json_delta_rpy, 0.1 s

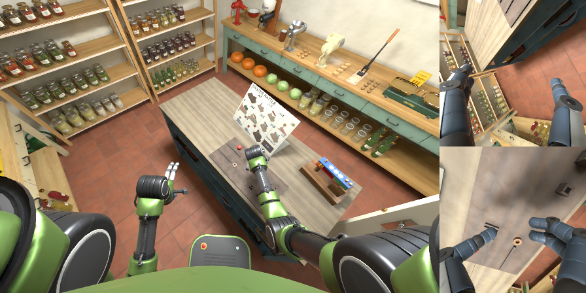R 567 -157 88, -1 -1 -100, -96 29 0, 47, tips 0 -33 130, 12 32 131, -12 32 131. L 370 221 271, 69 0 -72, -72 0 -69, 126, tips 0 75 145, 12 -74 147, -12 -74 147. Base. Camera 102 4 987, 54 3 -84, 6 -100 0

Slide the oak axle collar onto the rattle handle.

{"right": {"position": {"x": 4.8, "y": 18.8, "z": -9.0}, "rotation": {"roll": 0.0, "pitch": -0.1, "yaw": 2.6}}, "left": {"position": {"x": 0.0, "y": 0.3, "z": -0.1}}}
